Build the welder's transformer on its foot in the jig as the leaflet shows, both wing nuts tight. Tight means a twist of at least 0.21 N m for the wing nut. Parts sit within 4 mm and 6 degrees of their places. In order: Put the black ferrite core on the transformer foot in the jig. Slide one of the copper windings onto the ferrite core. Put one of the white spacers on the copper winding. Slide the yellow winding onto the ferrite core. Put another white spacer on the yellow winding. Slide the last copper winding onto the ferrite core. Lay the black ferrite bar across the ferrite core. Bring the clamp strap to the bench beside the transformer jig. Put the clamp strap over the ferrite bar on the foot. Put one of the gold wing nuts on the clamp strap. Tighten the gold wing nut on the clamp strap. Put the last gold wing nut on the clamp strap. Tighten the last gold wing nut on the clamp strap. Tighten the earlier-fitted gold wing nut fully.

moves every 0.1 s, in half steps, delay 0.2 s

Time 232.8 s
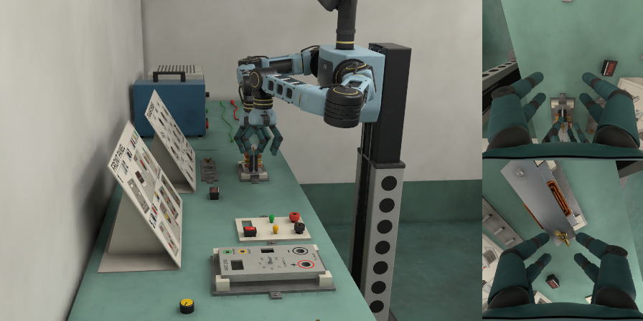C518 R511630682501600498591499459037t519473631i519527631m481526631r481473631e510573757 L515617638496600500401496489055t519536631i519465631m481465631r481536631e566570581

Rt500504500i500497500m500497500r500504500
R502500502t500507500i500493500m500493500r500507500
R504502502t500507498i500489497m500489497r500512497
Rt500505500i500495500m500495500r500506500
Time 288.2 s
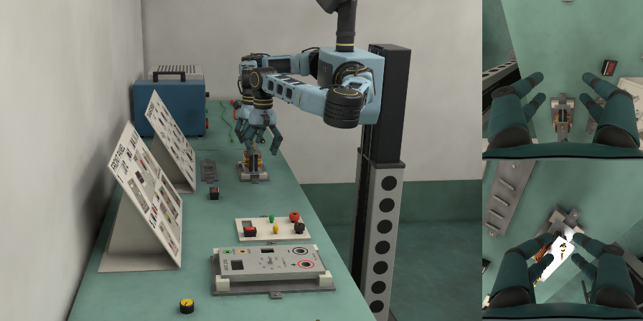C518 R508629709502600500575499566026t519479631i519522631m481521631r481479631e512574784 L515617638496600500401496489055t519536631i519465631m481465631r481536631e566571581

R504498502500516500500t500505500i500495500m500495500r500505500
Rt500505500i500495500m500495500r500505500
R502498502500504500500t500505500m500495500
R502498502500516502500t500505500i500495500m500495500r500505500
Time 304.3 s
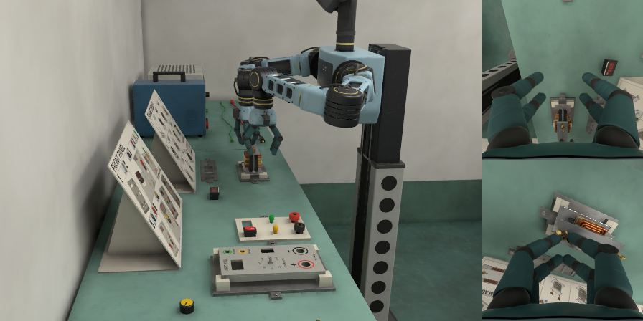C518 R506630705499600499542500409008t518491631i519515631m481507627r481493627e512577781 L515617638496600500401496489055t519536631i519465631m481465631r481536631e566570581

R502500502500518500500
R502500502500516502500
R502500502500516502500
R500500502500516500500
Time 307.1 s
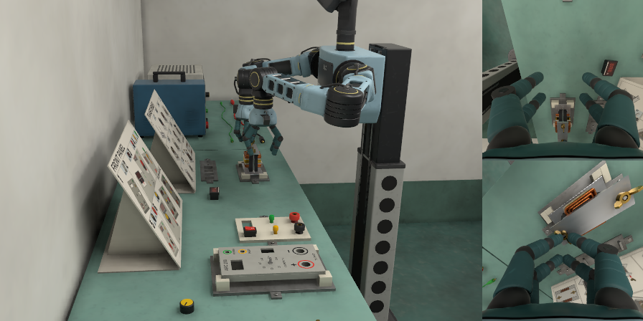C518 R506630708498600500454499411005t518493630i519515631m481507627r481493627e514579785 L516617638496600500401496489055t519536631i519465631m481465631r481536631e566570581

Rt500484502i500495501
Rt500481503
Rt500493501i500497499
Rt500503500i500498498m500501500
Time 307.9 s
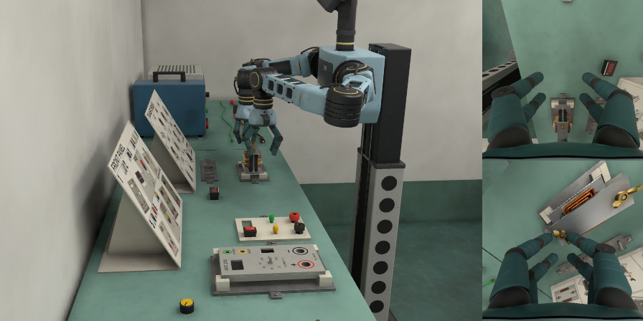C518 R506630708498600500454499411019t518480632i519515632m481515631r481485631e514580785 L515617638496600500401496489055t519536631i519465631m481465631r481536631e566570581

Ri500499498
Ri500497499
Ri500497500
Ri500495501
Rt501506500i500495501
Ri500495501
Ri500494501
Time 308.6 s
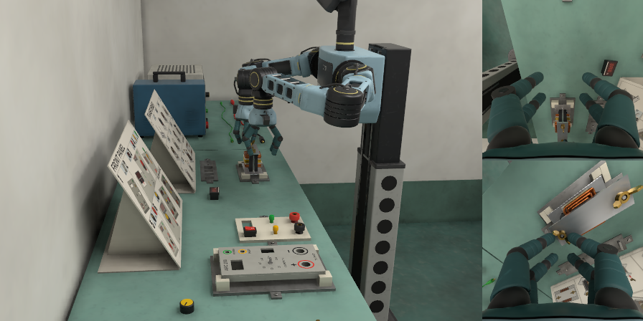C518 R506630708498600500454499411015t518483631i519514631m481515631r481485631e514580785 L515617638496600500401496489055t519536631i519465631m481465631r481536631e566570581

Rt500503499i500493499
Rt500504499i500492498
Rt500505498i500495497
Rt500506498i500499498
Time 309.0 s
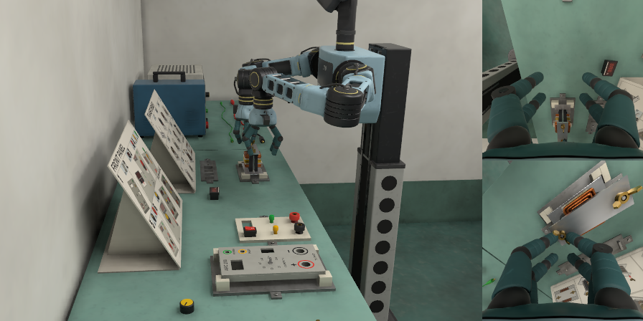C518 R506630708498600500454499411010t519487631i519512633m481515631r481485631e514580785 L515617638496600500401496489055t519536631i519465631m481465631r481536631e566570581

Rt500506498i500502499
Rt500506498i500503499
hold
hold
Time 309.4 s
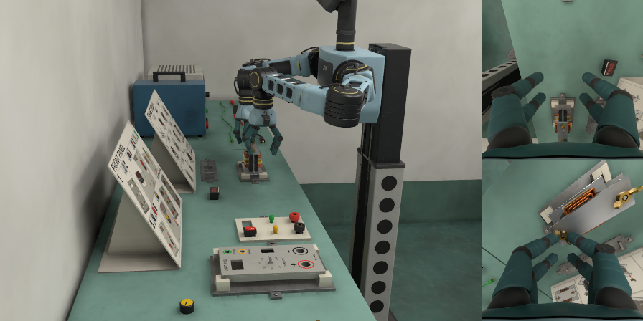C518 R506630709498600500454499411011t519489631i519516632m481515631r481485631e514580785 L516617638496600500401496489055t519536631i519465631m481465631r481536631e566570581

Rt500497501i500494499
Rt500496501i500491498
Rt500495501i500491498
Ri500490498
Rt499500500
R504500504500502500500t500503499i500493498
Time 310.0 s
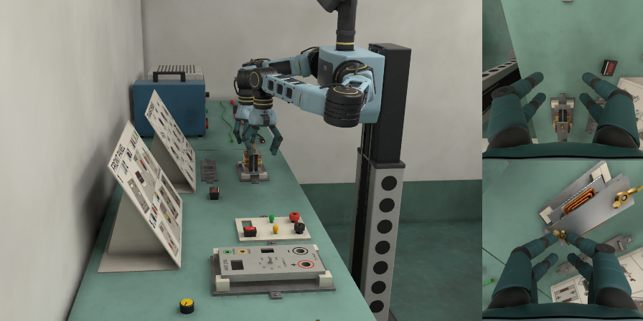C518 R506630708498600500454499411011t519484632i519511631m481515631r481485631e514580785 L515617638496600500401497489055t519536631i519465631m481465631r481536631e566570581

R506500506500514500500t500506499i500495497
R506500508500530500500t501508498i500499498
R508500510500542500500t501510497i500501498
R508498508500546502500t501510497i500501498e502498506
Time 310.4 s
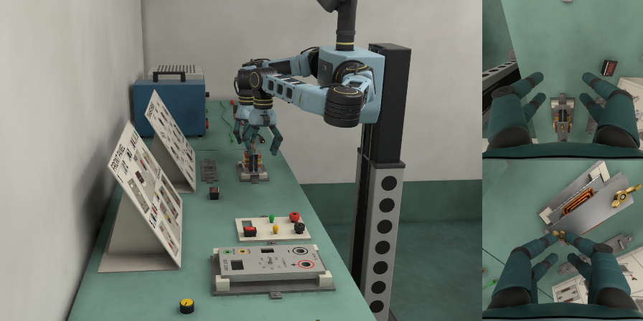C518 R506630708498600500448499415009t518487632i519512631m481515631r481485631e514580785 L515617638496600500401496489055t519536631i519465631m481465631r481536631e566570581

R508498506500546502500
R506498504498546500500t500506497i500496499
R506498502498548500500t500503498i500493499
R506498502498546500500
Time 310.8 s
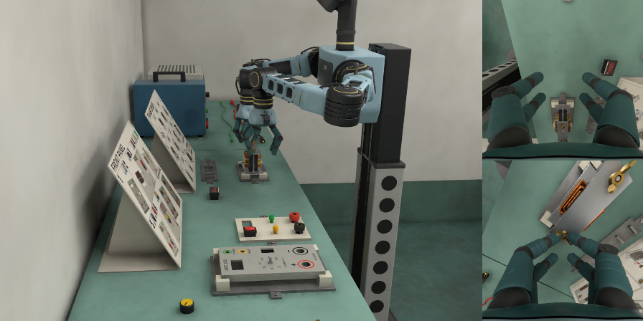C518 R507630710497600501427499432009t519490631i519515631m481515631r481485631e514580786 L516617638496600500401496489055t519536631i519465631m481465631r481536631e566570581

R506498502500538500500
R504498502500528500500
R504500502500520500500
R504500502500516500500
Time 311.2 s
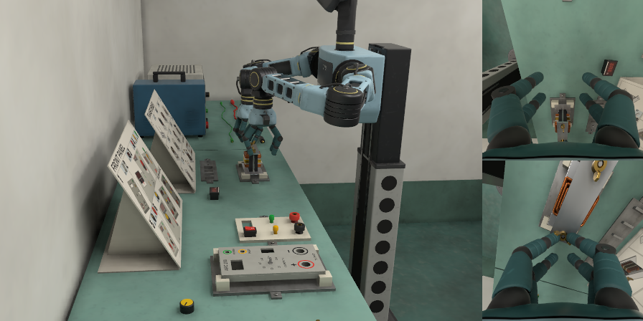C518 R507630710498600501412499452008t519489631i519513631m481515631r481485631e515581787 L515617638496600500401496489055t519536631i519465631m481465631r481536631e566570581

R504500502500516500500
R504500502500518500500
R506500502500526500500
R506500502500536502500
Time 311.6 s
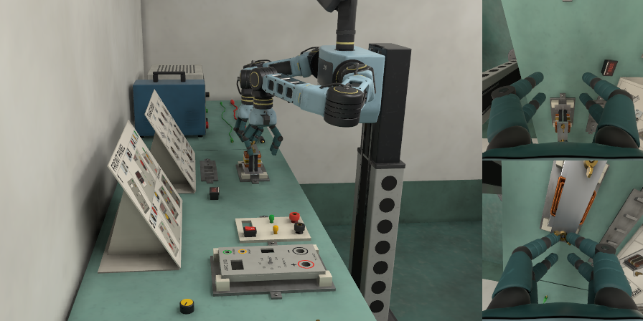C518 R507630710498600502408499460008t519489631i519513631m481515631r481485631e515581787 L515617638496600500401496489055t519536631i519465631m481465631r481536631e566570581

R508500502500542502500
R508498502500546500500
R508498500498546500500e500500500
R508498500498546500500
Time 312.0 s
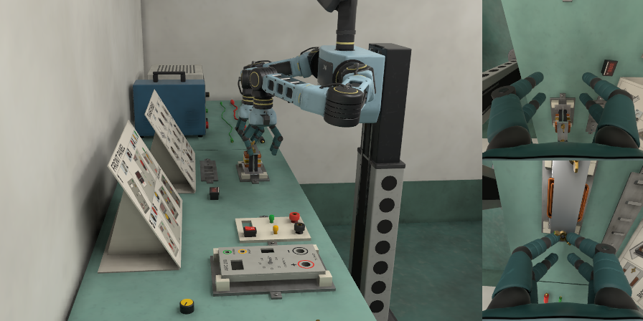C518 R508630710498600502402498482008t519489631i519513631m481515631r481485631e515582787 L516617638496600500401496489055t519536631i519465631m481465631r481536631e566570581

R508498500500546500500
R510498500500548500500
R510498500500548500500
R508498500500548500500
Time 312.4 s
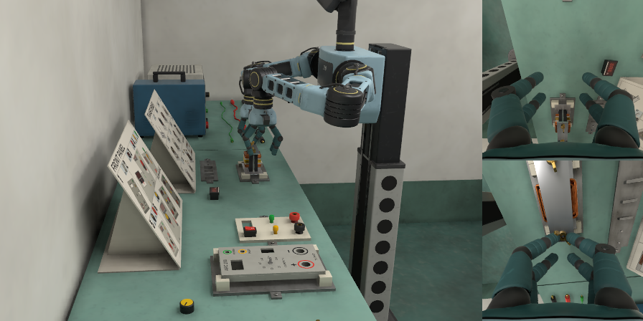C518 R509630711499600502401498513008t519489631i519513631m481515631r481485631e515583787 L515617638496600500401496489055t519536631i519465631m481465631r481536631e566570581

R508500498500546500500
R508500498500546502500
R508500498500546502500
R508500498498546502500
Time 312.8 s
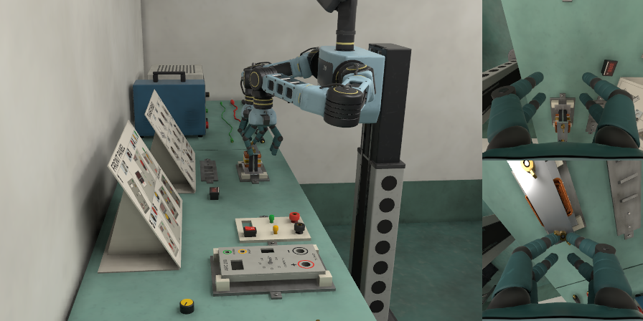C518 R510630710499600503407498536008t519489631i519513631m481515631r481485631e516584787 L516617638496600500401496489055t519536631i519465631m481465631r481536631e566570581

R508500498498548500500
R508500498500548500500e498502496
R508500496500546500500
R506498496500546500500
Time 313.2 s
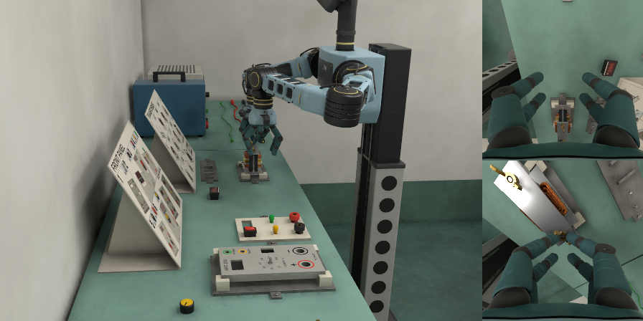C518 R511630710499600502423498564008t519489631i519513631m481515631r481485631e516586786 L515617638496600500401496489055t519536631i519465631m481465631r481536631e566570581

R506498496500546500500t500498501i500499500
R506498496500546500500t499497501
R506500494500548500500t499497501i500498500
R506500494498548500500i500496499
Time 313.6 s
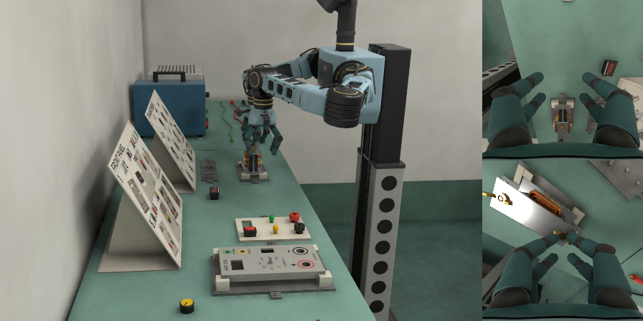C518 R512630710500600503440498580010t518487631i519514631m481515631r481485631e515586785 L515617638496600500401496489055t519536631i519465631m481465631r481536631e566570581

R506500494498546500500t501500500i500495499
R506500494500544500500t501502500i500495498
R506500496500530500500
R504500498
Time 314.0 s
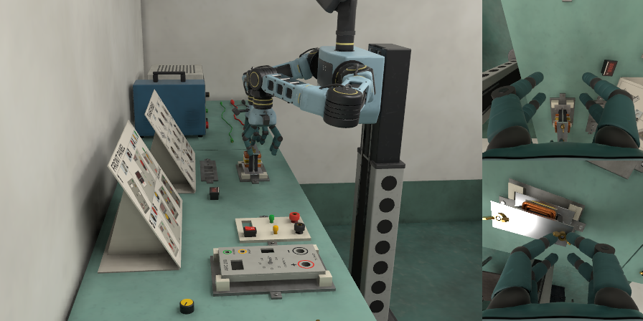C518 R512630709501600502465499594011t518486632i519513632m481515631r481485631e516588784 L515617638496600500401496489055t519536631i519465631m481465631r481536631e566570581

hold
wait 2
Ri500499500
Rt500501500i500501500
Rt500498500i500502500m500502500r500498500
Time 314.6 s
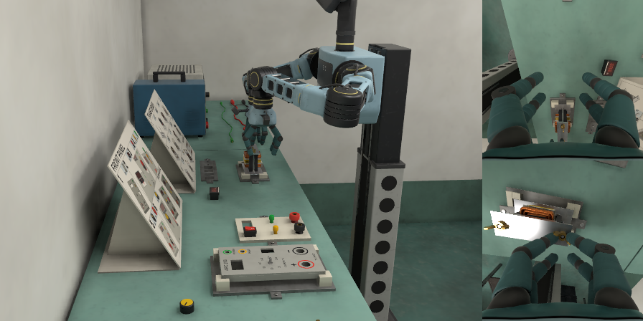C518 R512630709501600502471499596011t519487632i519514632m481515631r481485631e516588783 L515617638496600500401496489055t519536631i519465631m481465631r481536631e566570581

Rt500495500i500504500m500505500r500495500
Rt500487500i500510500m500511500r500490500
Rt500488499i500515499r500490500
Ri500510499
Ri500505500
Ri500501500
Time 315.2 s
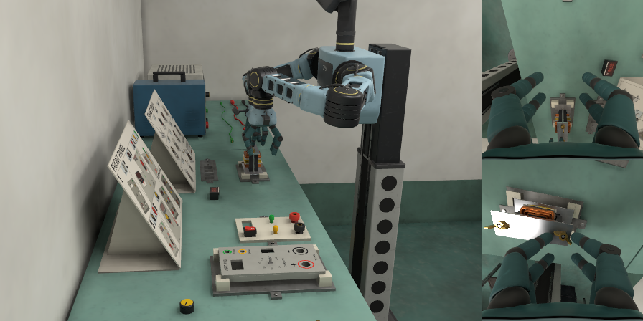C518 R512630708501600502471498596034t519475632i519525631m481525631r481475631e516588783 L515617638496600500401496489055t519536631i519465631m481465631r481536631e566570581

Ri500499500
R496498502500492502500t500501500i500499500
R488498500500478502500
R480498497500464500500
R478498493500456500500
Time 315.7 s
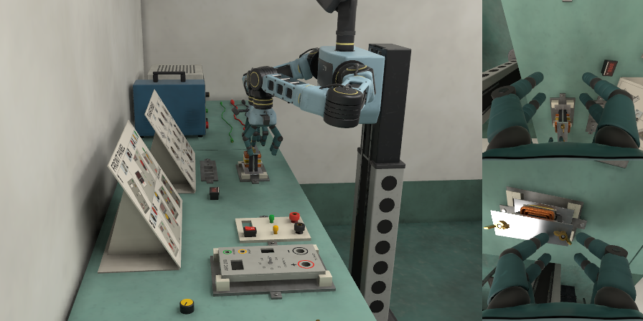C518 R512630708501600502469498595038t519473631i519527631m481526631r481473631e515588783 L515617638496600500401496489055t519536631i519465631m481465631r481536631e566570581

R480500493500438500500
R488500496500412500500e492480498
R496498500500386500500
R502498502500374500500
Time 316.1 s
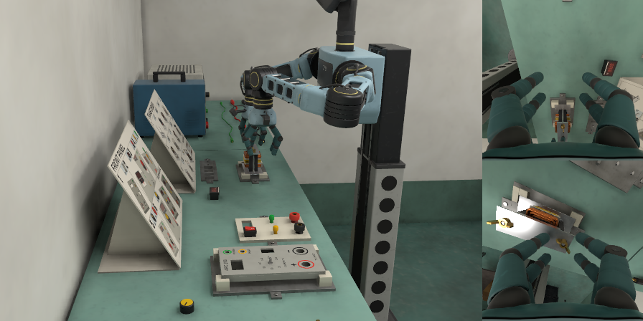C518 R508630707500600502436498577037t519474631i519527631m481526631r481473631e514586782 L515617638496600500401496489055t519536631i519465631m481465631r481536631e566570581

R502498502500368500500
R502500502500368500500
R502500502500366500500
R502500502500366500500e496480502
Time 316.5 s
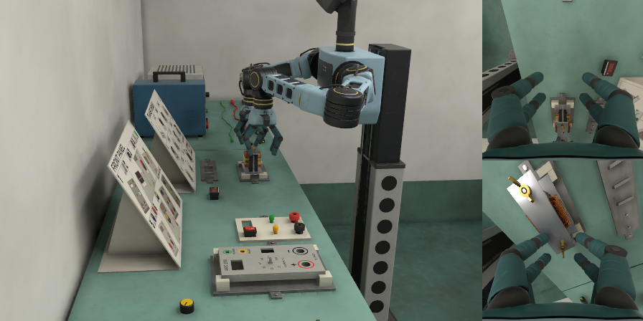C518 R508630706498600502402498521037t519474631i519527631m481526631r481473631e514583783 L515617638496600500401496489055t519536631i519465631m481465631r481536631e566570581

R502498502502366500500
R502498502502368500500
R502498502502368498500
R502500502500368498500
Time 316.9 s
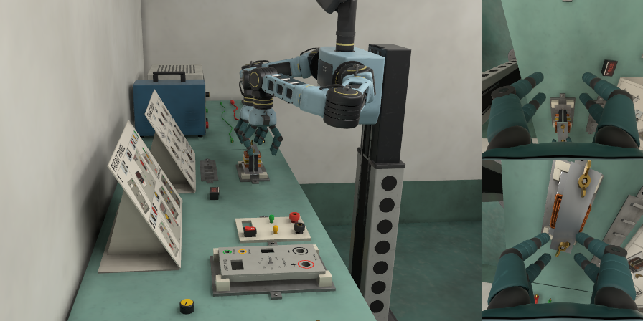C518 R509630706497600501417498445037t519474631i519527631m481526631r481473631e513580783 L515617638496600500401496489055t519536631i519465631m481465631r481536631e566571581

R502500502500366498500
R502500502500366500500e498484500
R496498500502382500500
R488498496502410500500
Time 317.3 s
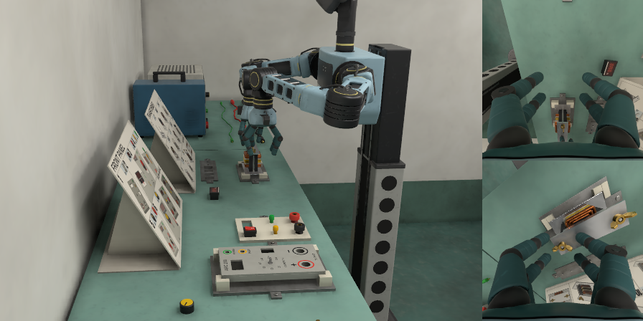C518 R510630706498600499481499402037t519474631i519527631m481526631r481473631e513579783 L515617638496600500401496489055t519536631i519465631m481465631r481536631e566571581

R482498491500434500500
R478500489500448500500
R482500491500460500500
hold
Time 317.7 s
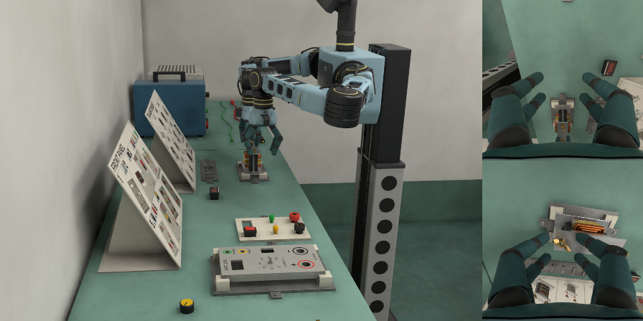C518 R508630706498600499534499406037t519474631i519527631m481526631r481473631e512577782 L515617638496600500401496489055t519536631i519465631m481465631r481536631e566570581

R498498498
hold
hold
hold
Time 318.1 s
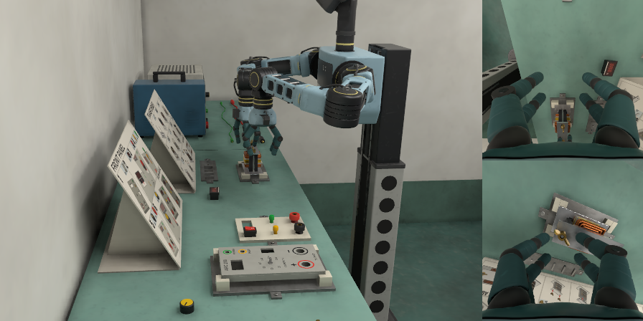C518 R506630705499600499546500411037t519474631i519527631m481526631r481473631e512577781 L515617638496600500401496489055t519536631i519465631m481465631r481536631e566570581

Rt500512501i500494501m500493500r500507500
hold
Rt500513500i500493501
Rt500507499i500492500
Ri500491499
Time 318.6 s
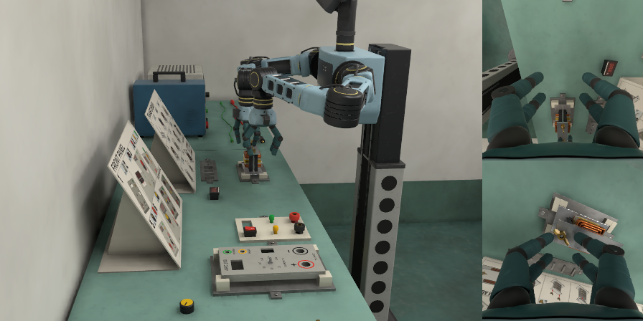C518 R506630705499600499546500411022t519484632i519522632m481521631r481478631e512577781 L515617638496600500401496489055t519536631i519465631m481465631r481536631e566570581

Rt500505498i500492499
Rt500506498
Rt500507498
Rt500507497i500496499
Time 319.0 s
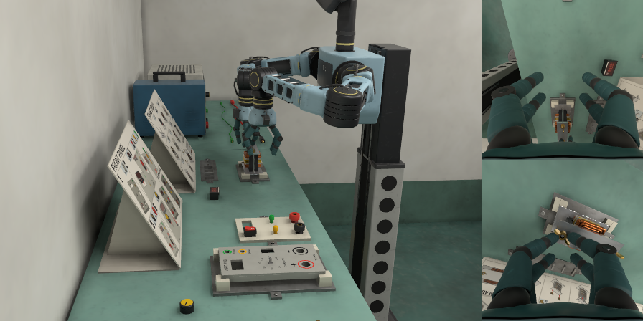C518 R506630705499600499546500411008t519489631i519513632m481520631r481480631e512577781 L515617638496600500401496489055t519536631i519465631m481465631r481536631e566570581

Rt500507497i500494499
Ri500492498
Rt500502500i500491498
Rt501497502i500491497
Rt501494503i500492496
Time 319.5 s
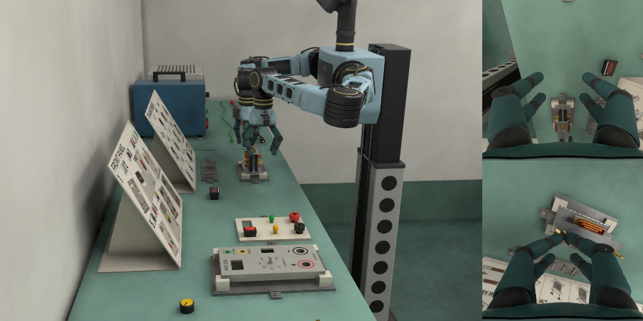C518 R507630705499600499546500411002t518493630i519511632m481520631r481480631e512576781 L516617638496600500401496489055t519536631i519465631m481465631r481536631e566570581

R500502504
hold
R500504508500506502500
R500504510500516502500
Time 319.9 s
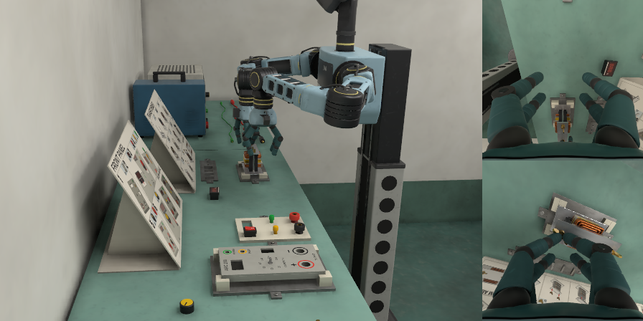C518 R507629704499600499546500411000t519491631i519508630m481520631r481480631e512576780 L516617638496600500401496489055t519536631i519465631m481465631r481536631e566570581

R498504512498528500500
R498504512498534500500t499496501i500506502
R498504512500536500500t499493501i500508503
R500504510500534500500t499491502i500509503
